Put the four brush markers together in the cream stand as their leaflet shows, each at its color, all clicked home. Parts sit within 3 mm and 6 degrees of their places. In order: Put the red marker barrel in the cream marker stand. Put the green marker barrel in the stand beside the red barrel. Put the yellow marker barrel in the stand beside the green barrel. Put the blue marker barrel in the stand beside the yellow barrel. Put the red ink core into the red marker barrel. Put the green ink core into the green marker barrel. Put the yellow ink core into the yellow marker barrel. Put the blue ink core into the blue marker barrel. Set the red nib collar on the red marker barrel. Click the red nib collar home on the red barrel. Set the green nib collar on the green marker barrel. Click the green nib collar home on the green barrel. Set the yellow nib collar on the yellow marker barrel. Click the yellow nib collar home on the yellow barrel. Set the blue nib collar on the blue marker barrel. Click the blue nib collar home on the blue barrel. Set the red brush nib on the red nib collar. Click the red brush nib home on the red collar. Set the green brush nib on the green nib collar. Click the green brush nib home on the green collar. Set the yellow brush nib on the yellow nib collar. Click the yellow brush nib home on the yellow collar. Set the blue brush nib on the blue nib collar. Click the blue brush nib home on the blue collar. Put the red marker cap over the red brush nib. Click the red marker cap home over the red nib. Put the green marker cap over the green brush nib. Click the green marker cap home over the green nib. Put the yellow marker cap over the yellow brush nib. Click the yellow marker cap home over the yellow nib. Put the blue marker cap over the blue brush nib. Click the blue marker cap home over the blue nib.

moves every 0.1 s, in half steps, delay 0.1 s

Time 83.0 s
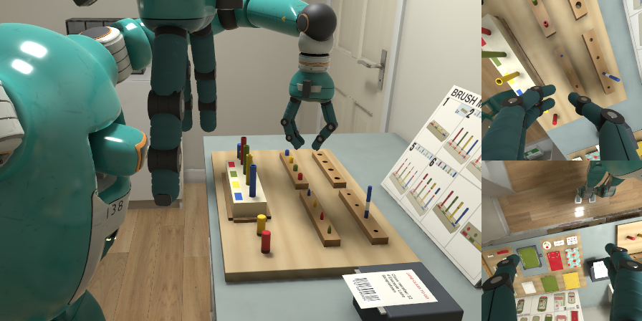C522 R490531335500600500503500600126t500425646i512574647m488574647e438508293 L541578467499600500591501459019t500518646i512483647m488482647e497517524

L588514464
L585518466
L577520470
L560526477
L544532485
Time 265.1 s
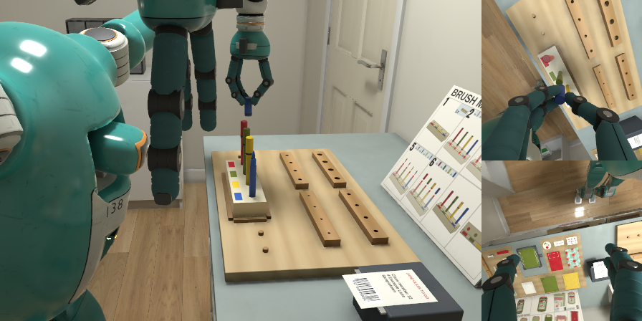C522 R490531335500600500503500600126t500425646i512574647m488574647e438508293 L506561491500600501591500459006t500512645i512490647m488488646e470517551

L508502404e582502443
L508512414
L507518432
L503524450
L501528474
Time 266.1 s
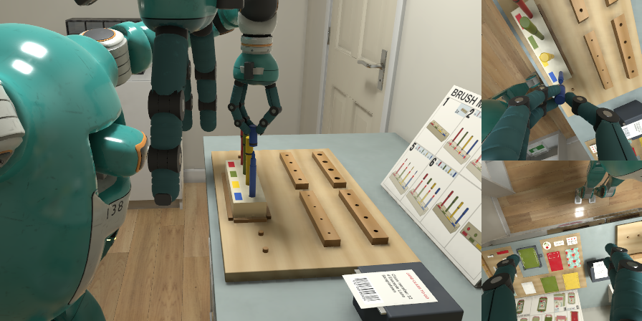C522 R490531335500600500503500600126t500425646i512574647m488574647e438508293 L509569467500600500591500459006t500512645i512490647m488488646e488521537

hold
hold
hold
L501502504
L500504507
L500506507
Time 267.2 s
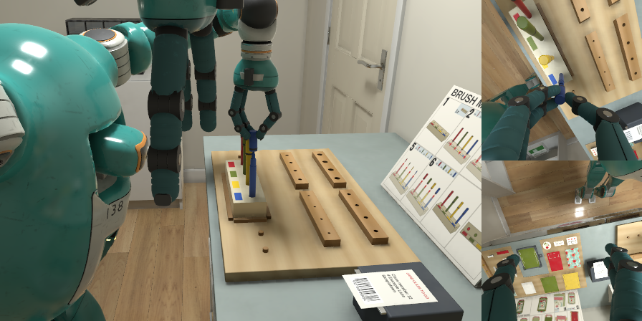C522 R490531335500600500503500600126t500425646i512574647m488574647e438508293 L509573468500600500591500459006t500512645i512490647m488488646e488523539

L500520500
L500520500
L500520500
L500520500
L500514500
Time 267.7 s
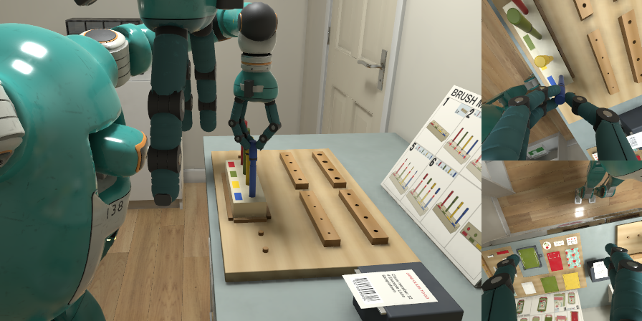C522 R490531335500600500503500600126t500425646i512574647m488574647e438508293 L509578468500600500591500459006t500512645i512490647m488488646e488525539

L501508502
L501504502
L500502500
hold
hold
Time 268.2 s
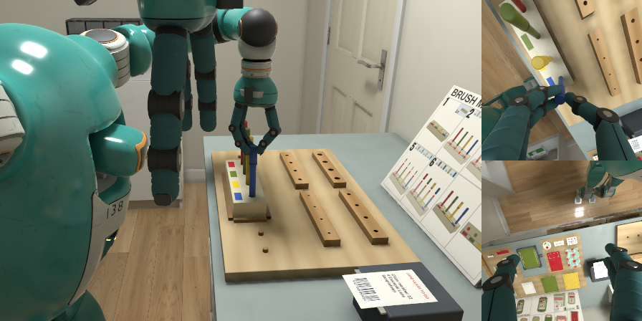C522 R489531335500600500503500600126t500425646i512574647m488574647e438508293 L509580468500600500591500459006t500512645i512490647m488488646e488526539

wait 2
L500500500t500494498i500504499m500505499
L500498500t500499500i500501500m500501500
Lt500501500i500499500m500499500
Lt500502500i500498500m500498500
L500498500t500503499i500497499m500497499
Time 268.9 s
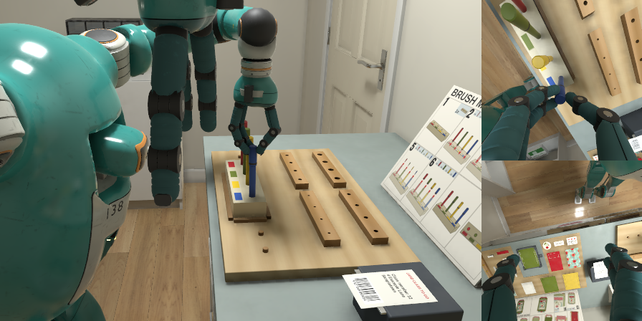C522 R490531335500600500503500600126t500425646i512574647m488574647e438508293 L509580468500600500591500459009t500514646i512488647m488487647e488526539

L500494500t500505500i500493500m500494500
L500486500t500510500i500487500m500489500
L500478500t500508500i500490500m500492500
L492478503
L485482506i500498500m500499500
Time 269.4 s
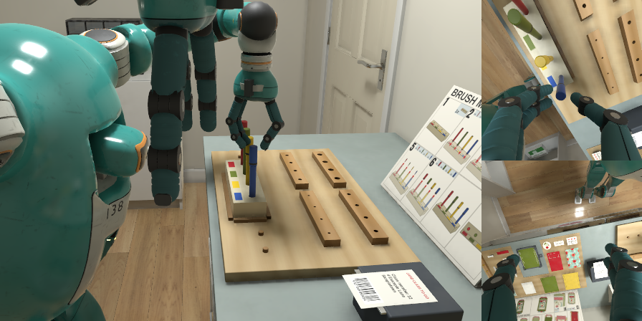C522 R490531335500600500503500600126t500425646i512574647m488574647e438508293 L508576468500600500591500459029t500523645i512477647m488477647e487524539

L476490511
L471498512
L479504508
L492508503
L500510500
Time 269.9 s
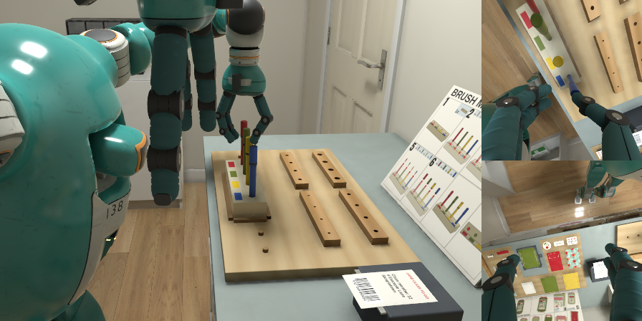C522 R489531335500600500503500600126t500425646i512574647m488574647e438508293 L503575470500600500591500459030t500524645i512477647m488477647e484523542

L498514501e497500502
L497518502e497500502
L497522502
L497526502t500503502
L498526504
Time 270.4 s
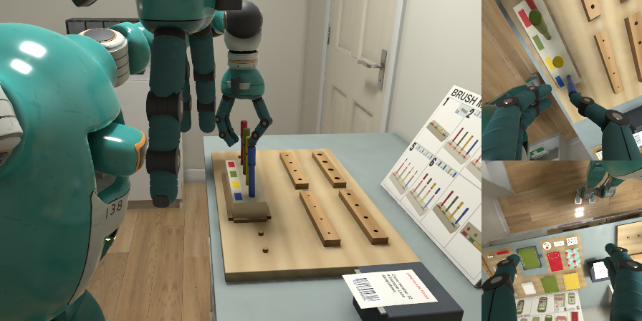C522 R489531335500600501503499600126t500425646i512574647m488574647e438508293 L503577470502600499591497459026t500520643i512477647m488477647e483523543

L496526505t500506504
Lt500508504
L497518502t500510505
L498508501t500511505
L500498500t500511505
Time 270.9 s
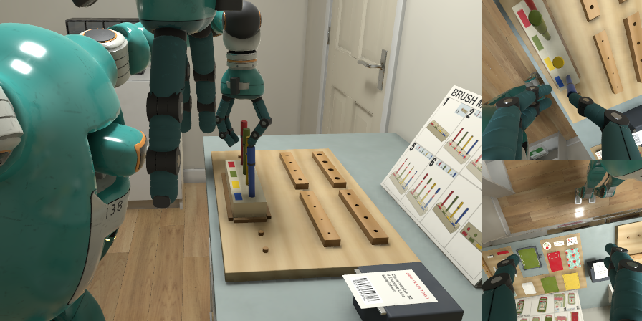C522 R489531335500600500503500600126t500425646i512574647m488574647e438508293 L503576471502600499591497459028t500522645i512477647m488477647e483523543

L503490498t500509504
L512490493
L520492490t500499500
L526498488t500495498
L526502488t500494497
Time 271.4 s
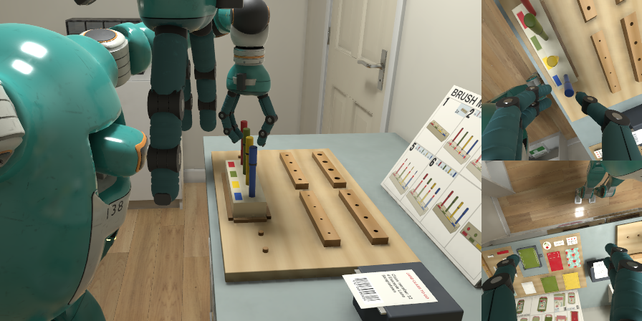C522 R489531335500600500503500600126t500425646i512574647m488574647e438508293 L507574469500600500591500459035t500529648i512477647m488477647e486523540

L515502494
hold
L500500500
hold
L500502500t500496500i500505500m500504500
L502512499t500495500i500506500m500505500
L502522499t500495500m500505500
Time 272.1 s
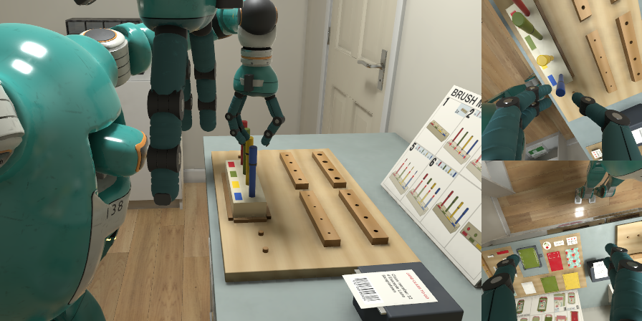C522 R490531335500600500503500600126t500425646i512574647m488574647e438508293 L509575468500600500591500459027t500523645i512478647m488478647e488524539

L502524499t500495500i500506500m500505500
L502518499t500495500i500506500m500505500
L500512500t500495500i500506500m500505500
L500508500t500495500i500506500m500505500
Lt500495500i500506500m500505500
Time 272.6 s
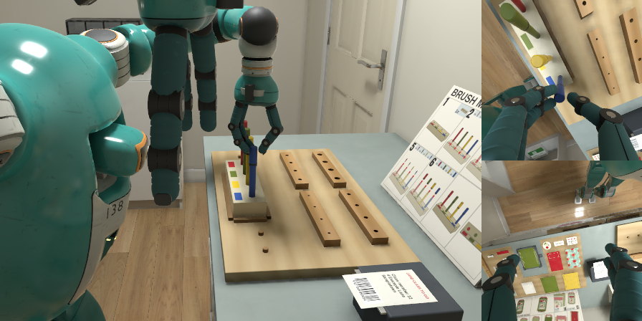C522 R490531335500600500503500600126t500425646i512574647m488574647e438508293 L509580468500600500591500459012t500515645i512487647m488486647e488526539

Lt500499500i500506500m500505500
Lt500498499i500502499m500502499
Lt500495498i500504498m500504498
Lt500490496i500505497m500505497
L500500500i500506497
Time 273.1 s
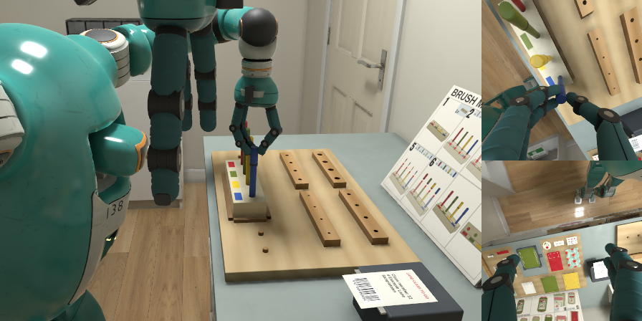C522 R490531335500600500503500600126t500425646i512574647m488574647e438508293 L509580468500600500591500459008t500514646i512490647m488488647e488526539

L500494500t500490496i500506497m500506497
L500490500m500507498
L500490500
L500492500t500492497
hold
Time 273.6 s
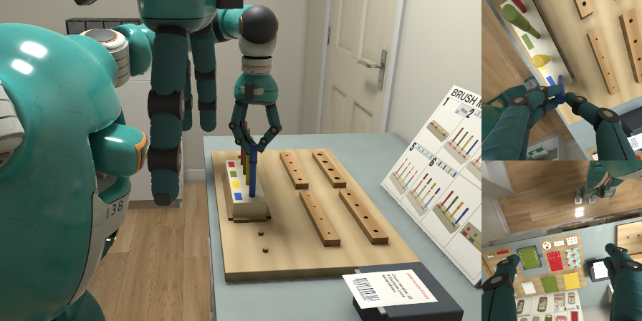C522 R490531335500600500503500600126t500425646i512574647m488574647e438508293 L509578468500600500591500459006t500512645i512490646m488488647e488525539

hold
L500498500
hold
hold
hold
L500508500t500496499i500503499m500504499
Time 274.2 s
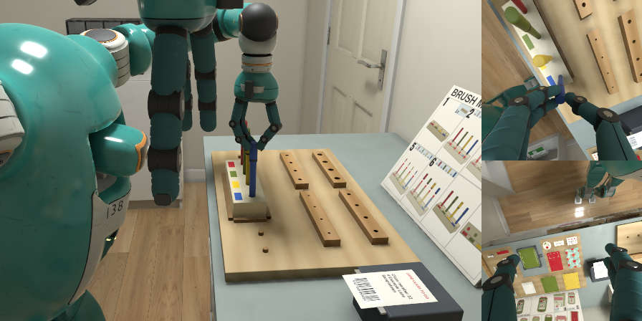C522 R490531335500600500503500600126t500425646i512574647m488574647e438508293 L509578468500600500591500459006t500513645i512490646m488488647e488525539

L500514500t500499500i500501500m500501500
L500512500t500501500i500498500m500498500
L500508500t500503500i500497500m500497500
L500504500t500504500i500496500m500496500
Lt500508500i500490500m500492500
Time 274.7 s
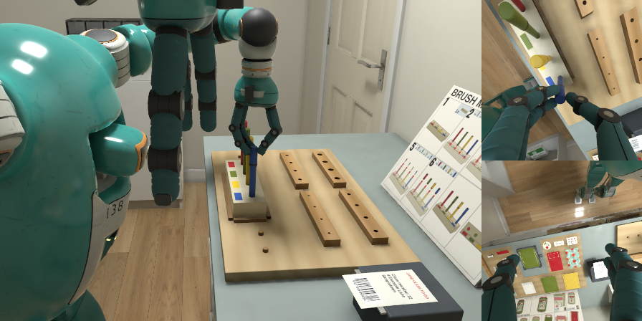C522 R490531335500600500503500600126t500425646i512574647m488574647e438508293 L509580468500600500591500459012t500516646i512488647m488485647e488526539

L500498500t500515500i500483500m500485500
L500494500t500522500i500477500m500479500
L500488500t500522500i500476500m500477500
L500480500m500484499
L497468502
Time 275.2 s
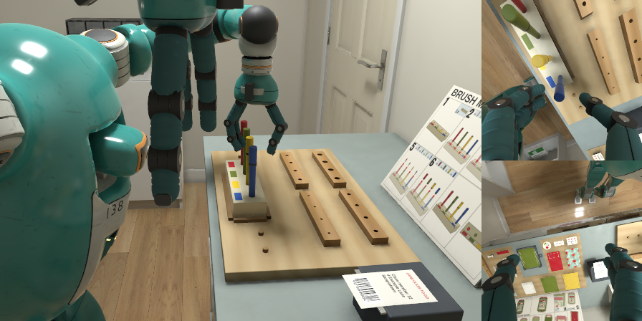C522 R490531335500600500503500600126t500425646i512574647m488574647e438508293 L509577468500600500591500459063t500541646i512461647m488461647e488525539

L492456506
L483448510e483470508
L475442514e479466508
L472440516e477468510
L470444517e476470511
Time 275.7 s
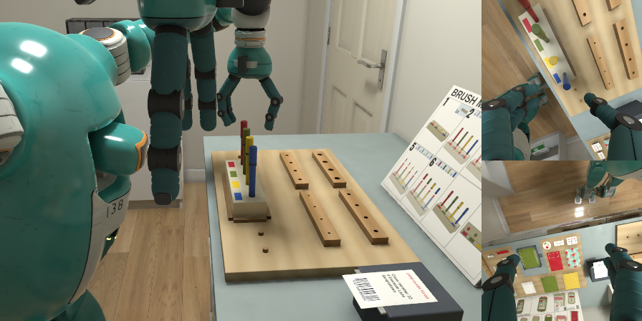C522 R489531335500600501503499600126t500425646i512574647m488574647e438508293 L504563470500600500591500459069t500543646i512457647m488457646e484517541

L472448516e478478511
L477456512e483482508
L483470510
L489486508
L495494504
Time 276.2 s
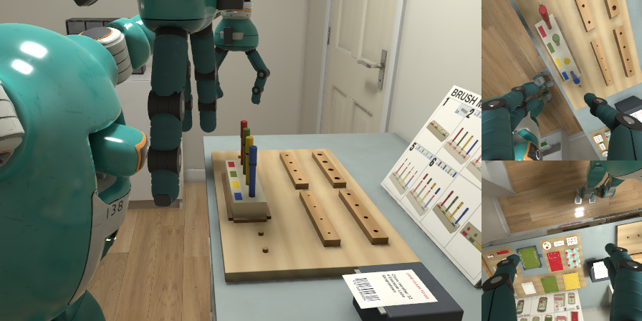C522 R489531335500600500503500600126t500425646i512574647m488574647e438508293 L498553474500600500591500459069t500543646i512457647m488457646e479513543

hold
L500500500
hold
hold
hold
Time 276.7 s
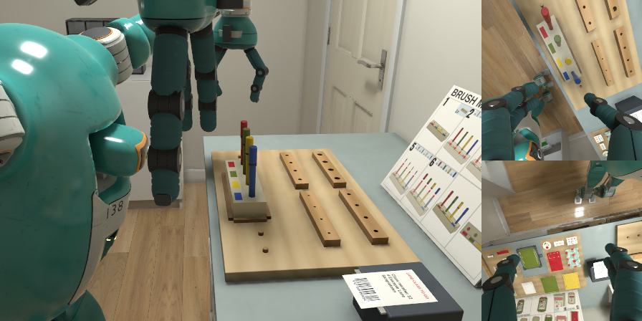C522 R490531335500600500503500600126t500425646i512574647m488574647e438508293 L498553474500600500591500459069t500543646i512457647m488457646e479513543

hold
hold
hold
hold
hold
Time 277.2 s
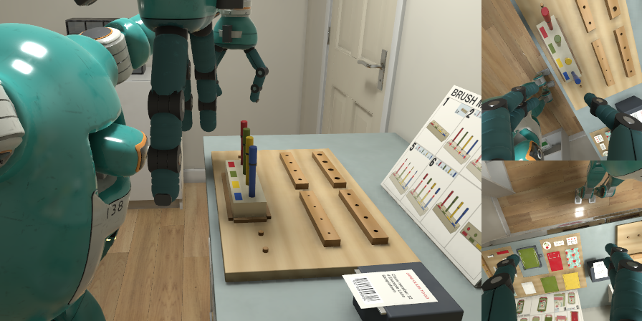C522 R490531335500600500503500600126t500425646i512574647m488574647e438508293 L498553474500600500591500459069t500543646i512457647m488457646e479513543

done
